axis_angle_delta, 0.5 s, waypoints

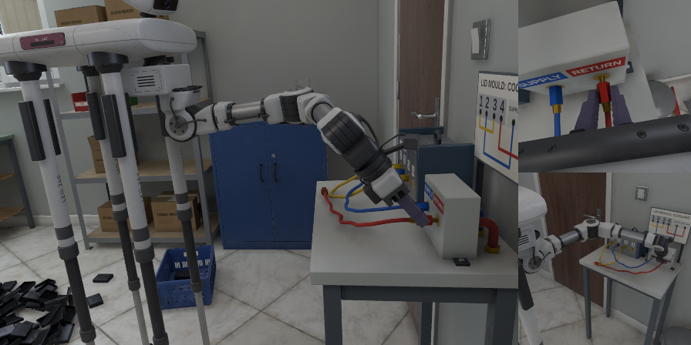R 857 -375 73, 63 2 -77, 4 -100 0, 18. Base. Camera 719 -1110 380, -22 94 -27, 98 20 -8

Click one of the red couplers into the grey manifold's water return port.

position: 1.3 0.2 0.0; rotation: -0.05 -0.72 -0.69 0.8; gripper: 0.0
base: 0.0 0.0 0.0
